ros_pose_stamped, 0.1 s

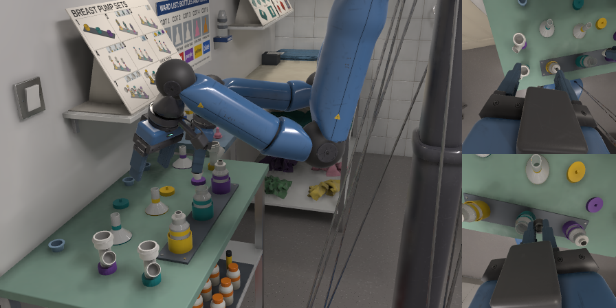R 495 38 958, 20 8 -98, 38 -93 0, 17. L 488 318 1080, 40 -14 -91, -35 -94 0, 70. Base. Camera 44 1126 1485, 28 -88 -39, -95 -30 -2
right_pose: {position: {x: 0.4947, y: 0.0383, z: 0.9581}, orientation: {x: -0.976, y: -0.193, z: -0.104, w: 0.020}}
right_gripper: {position: 0.0168}
left_pose: {position: {x: 0.4877, y: 0.3177, z: 1.0805}, orientation: {x: 0.961, y: -0.172, z: 0.214, w: 0.036}}
left_gripper: {position: 0.0704}
base: {forward: 0.0000, left: 0.0000, turn_left: 0.000}

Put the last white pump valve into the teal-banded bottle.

right_pose: {position: {x: 0.4736, y: 0.0709, z: 0.9708}, orientation: {x: -0.975, y: -0.193, z: -0.103, w: 0.022}}
right_gripper: {position: 0.0118}
left_pose: {position: {x: 0.4879, y: 0.3177, z: 1.0807}, orientation: {x: 0.961, y: -0.172, z: 0.214, w: 0.036}}
base: {forward: -0.0001, left: 0.0001, turn_left: 0.000}
